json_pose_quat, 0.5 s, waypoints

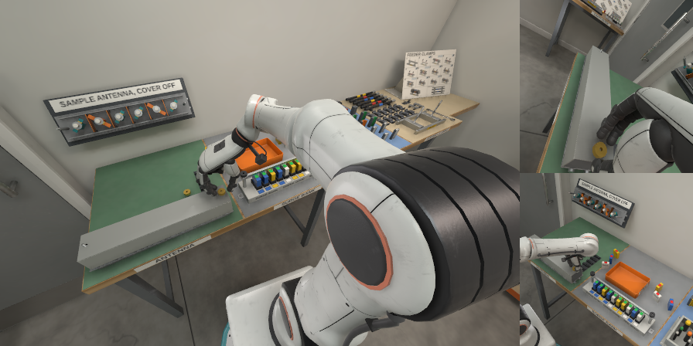R 459 118 113, 2 1 -100, 20 98 2, 33, tips 21 40 177, 33 94 178, 9 94 178, -14 57 94, -30 55 84. Base. Camera 18 131 611, 67 -23 -71, -32 -95 0
{"arm": {"position": [0.459, 0.118, 0.113], "rotation": [0.011, 0.101, 0.995, 0.007], "gripper": 0.033, "thumb": [0.021, 0.040, 0.177], "index": [0.033, 0.094, 0.178], "middle": [0.009, 0.094, 0.178], "ring": [-0.014, 0.057, 0.094], "little": [-0.030, 0.055, 0.084]}, "base": [0.000, 0.000, 0.000]}

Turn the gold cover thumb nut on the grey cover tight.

{"arm": {"position": [0.461, 0.118, 0.105], "rotation": [-0.004, -0.289, 0.957, 0.006], "thumb": [0.021, 0.039, 0.177], "little": [-0.029, 0.056, 0.084]}}
